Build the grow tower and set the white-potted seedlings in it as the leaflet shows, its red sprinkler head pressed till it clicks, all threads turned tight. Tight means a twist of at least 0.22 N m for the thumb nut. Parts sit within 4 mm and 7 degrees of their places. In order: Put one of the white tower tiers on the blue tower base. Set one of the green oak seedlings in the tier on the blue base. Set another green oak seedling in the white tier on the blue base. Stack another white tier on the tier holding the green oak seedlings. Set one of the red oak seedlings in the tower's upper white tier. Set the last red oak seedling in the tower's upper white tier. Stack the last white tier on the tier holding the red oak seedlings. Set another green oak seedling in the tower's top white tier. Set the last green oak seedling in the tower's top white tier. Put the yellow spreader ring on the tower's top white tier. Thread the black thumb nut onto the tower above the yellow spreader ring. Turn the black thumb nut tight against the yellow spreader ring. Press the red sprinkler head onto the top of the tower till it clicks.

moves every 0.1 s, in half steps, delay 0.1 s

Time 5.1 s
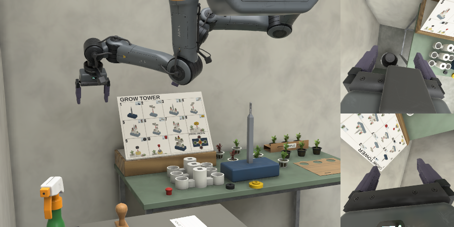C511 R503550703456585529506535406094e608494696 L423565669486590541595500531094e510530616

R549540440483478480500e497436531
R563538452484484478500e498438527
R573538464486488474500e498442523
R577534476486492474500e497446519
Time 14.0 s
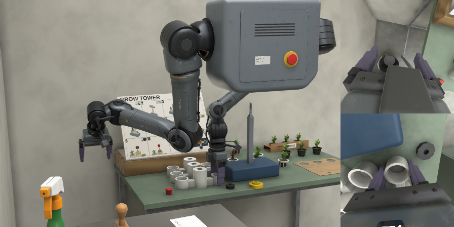C511 R546654688501600500528500404053e601538701 L423622669487590541595500531094e510587615

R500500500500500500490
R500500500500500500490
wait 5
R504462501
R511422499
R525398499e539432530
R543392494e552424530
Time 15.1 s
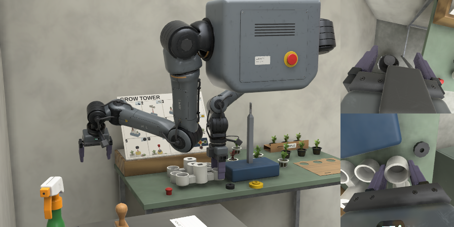C511 R547646688500600500528500404054e604533704 L423622669486590541595500531094e510587615

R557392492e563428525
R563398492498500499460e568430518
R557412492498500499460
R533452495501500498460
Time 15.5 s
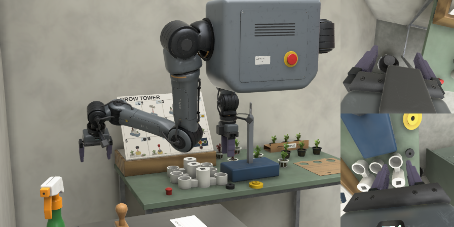C511 R558623686500600500528500404043e618517709 L423622669487590541595500531094e510587615

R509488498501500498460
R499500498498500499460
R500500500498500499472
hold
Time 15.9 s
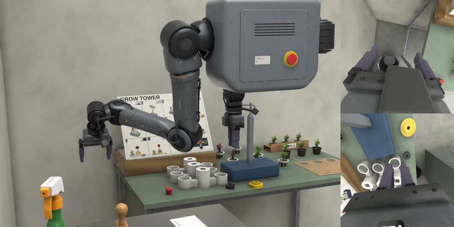C511 R562616686500600500528500404013e622512710 L423622669486590541595500531094e510587615

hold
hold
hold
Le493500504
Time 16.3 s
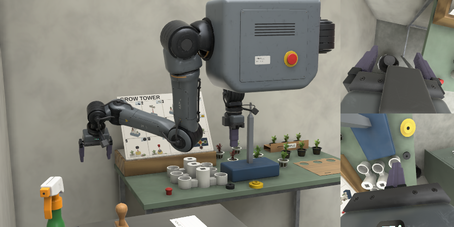C511 R562616686501600500528499404000e622512710 L423622669486590541595500531094e510587615

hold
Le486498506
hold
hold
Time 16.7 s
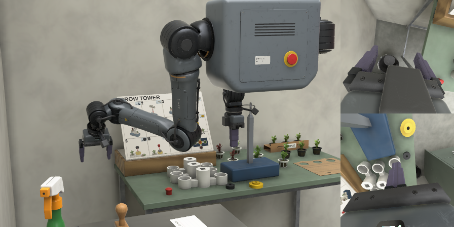C511 R562616686501600500528499404000e622513710 L423622669486590541595500531094e508586616

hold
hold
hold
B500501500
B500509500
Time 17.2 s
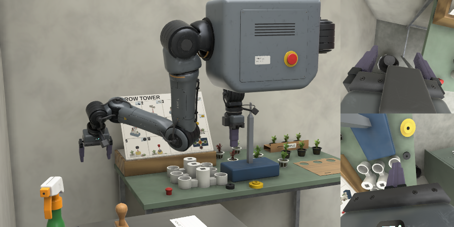C511 R562616686501600500528499404000e622513710 L423622669486590541595500531094e508586617

B500523500
B499538500
B499550500
B499556500
